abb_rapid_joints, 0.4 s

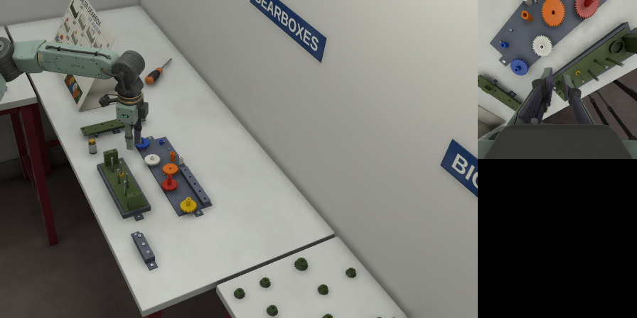R joints -37 105 80 103 -107 -96 -6, 688 -134 909, -1 0 -100, -88 -48 1, 18. Torso joints 592. Base. Camera -121 -1043 1921, 63 41 -66, 61 -78 9
MoveAbsJ [-37.3,104.6,80.1,102.8,-106.8,-96.2,-6.4], vmax, fine, tool0;
g_MoveTo 17.8;
Set_torso [591.7];
Set_base [0.0,0.0,0.0];

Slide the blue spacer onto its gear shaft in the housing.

MoveAbsJ [-34.6,104.7,84.1,94.2,-105.1,-94.4,-17.8], vmax, fine, tool0;
Set_base [-0.2,0.0,0.0];
